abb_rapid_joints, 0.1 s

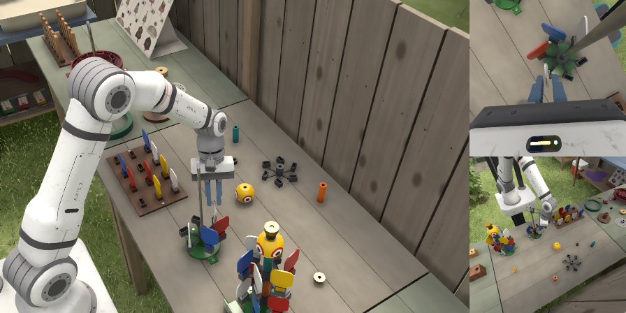R joints -16 29 108 -17 58 144, 513 74 986, -15 -30 -94, -89 45 0, 15. Torso joints 541. Base. Camera 98 -665 1939, 40 61 -68, 84 -54 1
MoveAbsJ [-16.2,29.1,108.1,-17.1,57.6,143.9], vmax, fine, tool0;
g_MoveTo 15.3;
Set_torso [540.6];
Set_base [0.0,0.0,0.0];

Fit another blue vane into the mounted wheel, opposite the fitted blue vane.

MoveAbsJ [-18.9,26.8,104.9,-15.7,63.2,143.5], vmax, fine, tool0;
